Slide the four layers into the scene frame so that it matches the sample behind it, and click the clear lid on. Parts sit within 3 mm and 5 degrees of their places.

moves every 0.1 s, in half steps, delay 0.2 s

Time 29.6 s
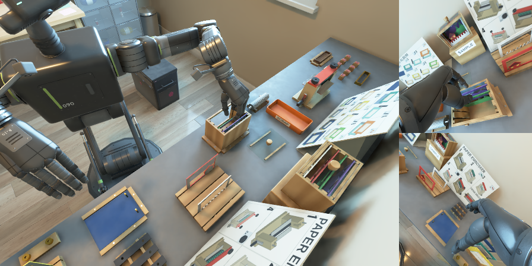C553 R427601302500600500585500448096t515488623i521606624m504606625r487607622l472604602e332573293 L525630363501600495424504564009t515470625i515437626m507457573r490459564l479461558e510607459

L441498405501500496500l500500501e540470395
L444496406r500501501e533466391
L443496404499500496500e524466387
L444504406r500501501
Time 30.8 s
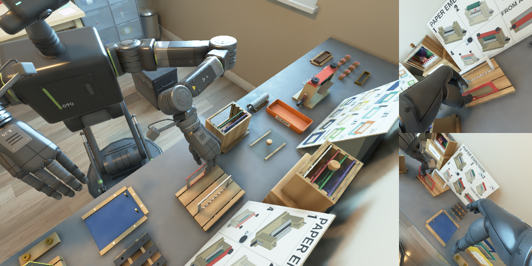C553 R427601302500600500585500448096t515488623i521606624m504606625r487607622l472604602e332573293 L505642326505600495424507565009t515470625i515437626m507457574r490460566l479461559e521601414

hold
hold
Lt500495500i500504500
Lt500493500i501507500
Lt500493500i501507500
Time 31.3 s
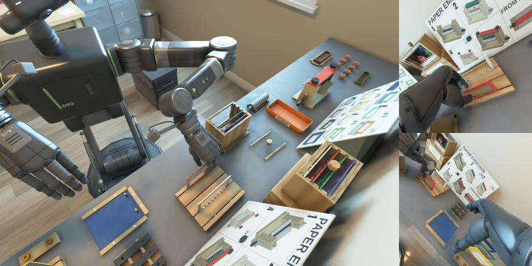C553 R427601302500600500585500448096t515488623i521606624m504606625r487607622l472604602e332573293 L505643326505600495424507565005t515468625i515439626m507457574r490460566l479461559e521601415

Lt500493499i501507499
Lt500494499i501507499
Lt500497500i500504500
Lt501495498i501505498m500500499r500500499l500500499
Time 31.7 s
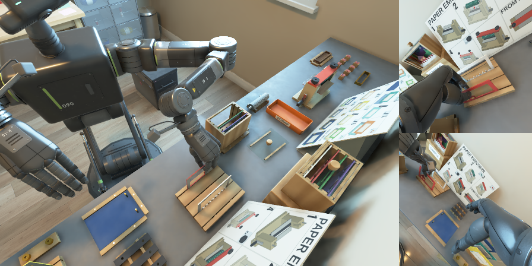C553 R427601302500600500585500448096t515488623i521606624m504606625r487607622l472604602e332573293 L505643326505600495424507565000t515461625i516446626m507457574r490460566l479461559e521601415

Li501505498m500500497r500500497l500500497
L496496501t501492498i501507498
L496476501m500500497r500500497l501500497
L496452501m500500497r500500497e496476495
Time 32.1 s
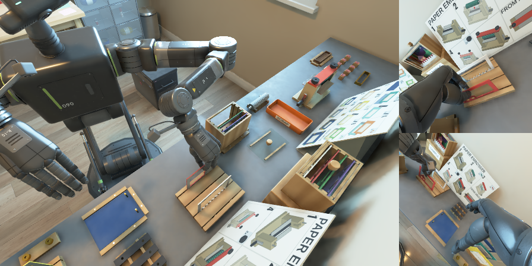C553 R427601302500600500585500448096t515488623i521606624m504606625r487607622l472604602e332573293 L505643326505600495424507565000t515460624i516447626m507457572r490460564l478461557e521601415

L498422501m500500497l500499498
L498404501
L502390506m500499498r500499498l500499499
L505390517
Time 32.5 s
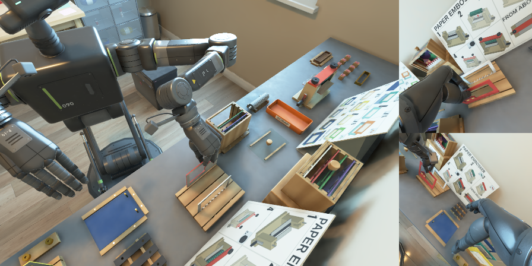C553 R427601302500600500585500448096t515488623i521606624m504606625r487607622l472604602e332573293 L505630326505600495424507565000t515460625i516447626m507457568r490460561l479460555e520596414

L517406543502500499500
L529428571503500497500
L539460593503500497500
L542484602503500497500
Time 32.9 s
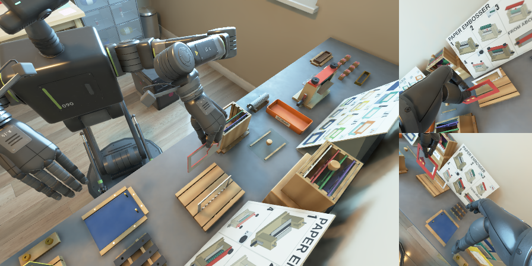C553 R427601302500600500585500448096t515488623i521606624m504606625r487607622l472604602e332573293 L508612333506600496424507565000t515460625i516447626m507456567r490459559l479459554e520592419

L543496606503500497500
L543500606503500495500
L543500606503500497500
L542500602503500497500
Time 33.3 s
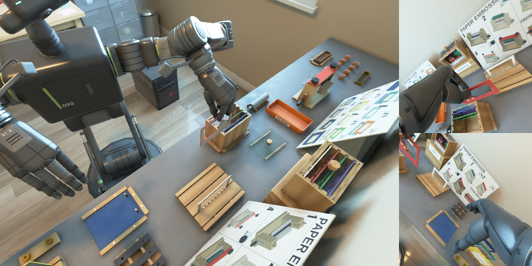C553 R427601302500600500585500448096t515488623i521606624m504606625r487607622l472604602e332573293 L518610356508600497425508565000t515460625i516447626m507456567r490459559l479459554e518598439

L540500595503500497500
L532502580503500497500
L520508555
L511514530
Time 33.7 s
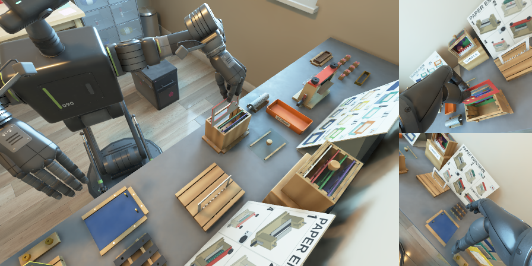C553 R427601302500600500585500448096t515488623i521606624m504606625r487607622l472604602e332573293 L525611373510600499425508565000t515460625i516447626m507456567r490459559l479459554e512605456

L503516512502500499500
L501510504e498508507
L498504501e501506502
Le502504499
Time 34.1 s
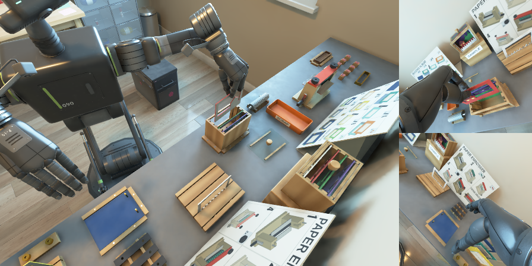C553 R427601302500600500585500448096t515488623i521606624m504606625r487607622l472604602e332573293 L527614377510599500425508566000t515460625i516447626m507456567r490459559l479459554e509608460

hold
hold
hold
L496500501497500497500
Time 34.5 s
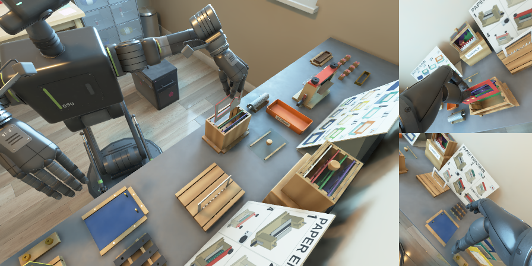C553 R427601302500600500585500448096t515488623i521606624m504606625r487607622l472604602e332573293 L527614377510599500425508565000t515460625i516447626m507456567r490459559l479459554e510608460

L495502504494502495500
L495506504495502497500
L496506501
L495508497
L495508497
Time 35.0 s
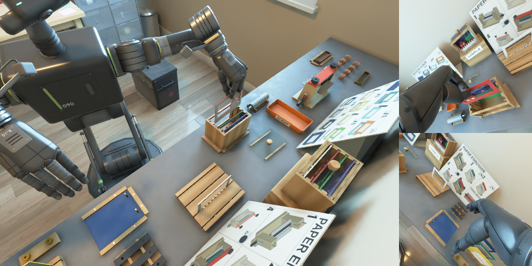C553 R427601302500600500585500448096t515488623i521606624m504606625r487607622l472604602e332573293 L526615377512599497426511566000t515460625i516447626m507456567r490459559l479459554e508609462

L493508498
L495508497
L495508497
L496508499
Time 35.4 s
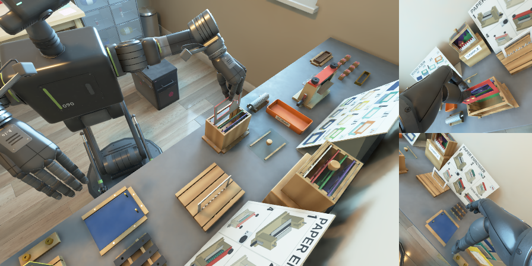C553 R427601302500600500585500448096t515488623i521606624m504606625r487607622l472604602e332573293 L526617376512599497426511566000t515460625i516447626m507456567r490459559l479459554e508610463

L496508501
L499508502
hold
L498500501
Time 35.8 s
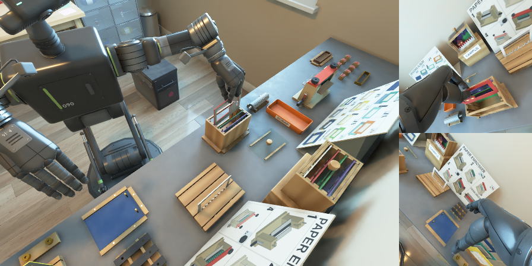C553 R427601302500600500585500448096t515488623i521606624m504606625r487607622l472604602e332573293 L526619376512599497426511566000t515460625i516447626m507456567r490459559l479459554e507610464

hold
hold
L501508504497500503500
L504516507493500506500e487518518
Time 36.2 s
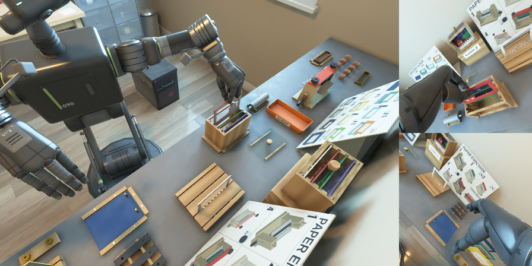C553 R427601302500600500585500448096t515488623i521606624m504606625r487607622l472604602e332573293 L526620376512599497426511566000t515460625i516447626m507456567r490459559l479459554e507610464

L507524509492500509500
L506526507492500509500
L504532505493500506500
L501540504
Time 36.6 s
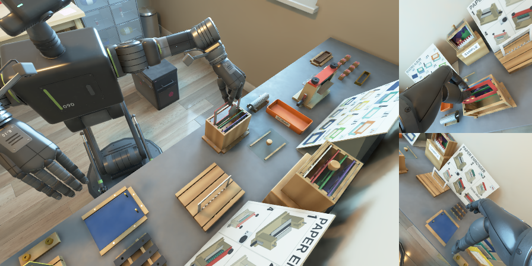C553 R427601302500600500585500448096t515488623i521606624m504606625r487607622l472604602e332573292 L527624377508599493425510566000t515460625i516447626m507456567r490459559l479459554e504613468

L499548502
Re499500498 L498552501e484512517
L498544499
L498530499498500501500
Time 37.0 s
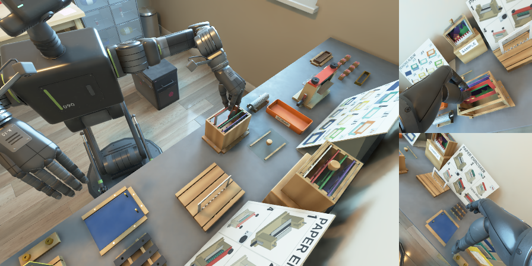C553 R427601302500600500585500448096t515488623i521606624m504606625r487607622l472604602e332573292 L527633378505599491425510565000t515460625i516447626m507456567r490459559l479459554e500615472

L496518501
hold
hold
hold
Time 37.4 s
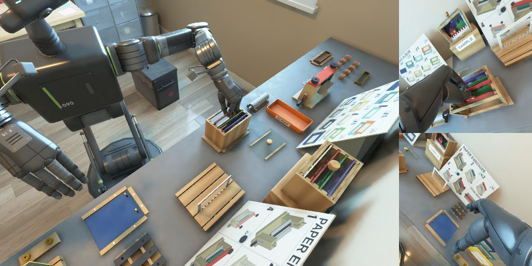C553 R427601302500600500585500448096t515488623i521606624m504606625r487607622l472604602e332573292 L527639378505599491425510565000t515460625i516447626m507456567r490459559l479459554e499616474

L498498501t500497499i500504499
L498500501t499500500i500501500
Lt500501500i500499500
L498496499t501501500i500498500
L498492501t501502500i500497500
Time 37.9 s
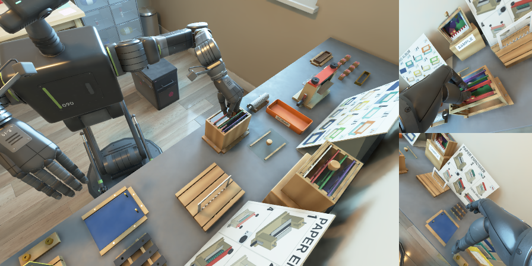C553 R427601302500600500585500448096t515488623i521606624m504606625r487607622l472604602e332573292 L527639378505599491425510565000t514461625i516446626m507456567r490459559l479459554e499616474

L498486499t500503500i499496500
L496470495t500507499i498488499m500501503r500500502l500500502
L494454485t500507499i498482499m500501505r500501504
L489454455502500499500i499490498m500500505r500501504l500500503
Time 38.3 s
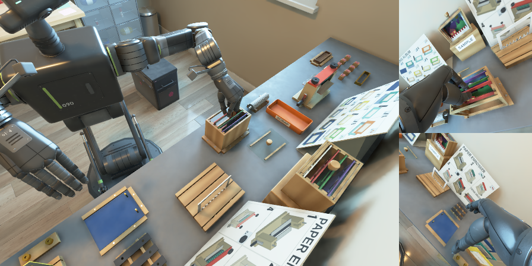C553 R427601302500600500585500448096t515488623i521606624m504606625r487607622l472604602e332573292 L527635377505599491425510565003t515467625i516441626m507456569r490459561l478459555e500615473

L484466421t500502500i500498500m500500502r500500504
L476482396i500503500m500500502r500500502l500500502
L476492388i500503500r500500502
L474498387499500498500m500500502l500501501
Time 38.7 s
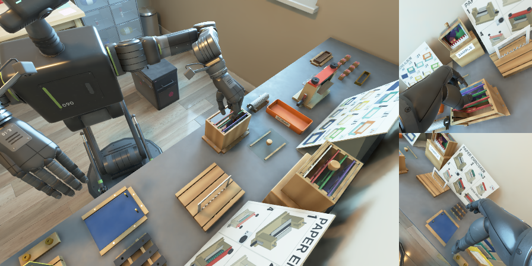C553 R427601302500600500585500448096t515488623i521606624m504606625r487607622l472604602e332573292 L525630364505600492425509565010t515470624i515435625m507456572r490460565l478460558e510608459

L474498387l501501502
L474498387499500498500
L474496387e522462381
L474496387501500498500
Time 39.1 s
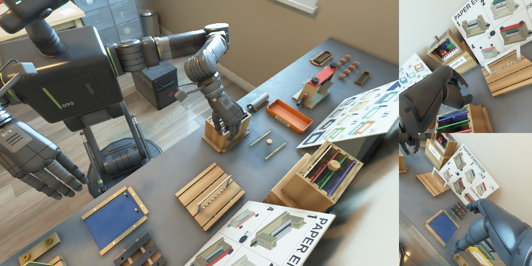C553 R427601302500600500585500448096t515488623i521606624m504606625r487607622l472604602e332573292 L520630341506600492425509565009t515470624i515436625m507457574r490460566l479461560e519600437

L474496389
L475502391
L476510395
L481534420e490500422
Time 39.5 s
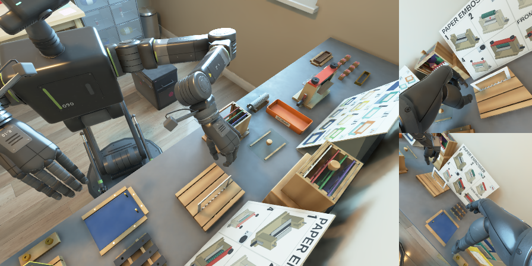C553 R427601302500600500585500448096t515488623i521606624m504606625r487607622l472604602e333573292 L516630319506600493425509565009t515470624i515436625m507457574r490460566l479461560e520595413

Re497494503 L486554452e493508454
L494554481e499518482
L497536497e500514494
L499522502
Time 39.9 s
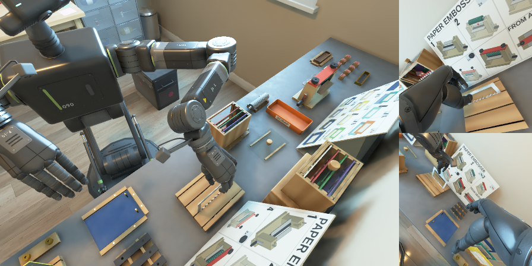C553 R427601302500600500585500448096t515488623i521606624m504606625r487607622l472604602e332572293 L514639307506600493425509565009t515470624i515436625m507457574r490460566l479461560e519596402

L499512502499500498500
hold
hold
hold
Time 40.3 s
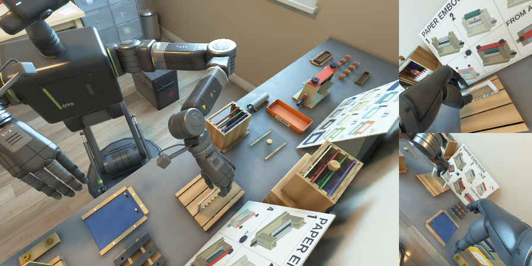C553 R427601302500600500585500448096t515488623i521606624m504606625r487607622l472604602e332572293 L514642307507599493425510565009t515470624i515436625m507457574r490460566l479461560e519597402

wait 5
L499496502t500495500i500504500
hold
Lt500495500i500505500
L498498501t500495500i501505500
Lt500495500i501505500
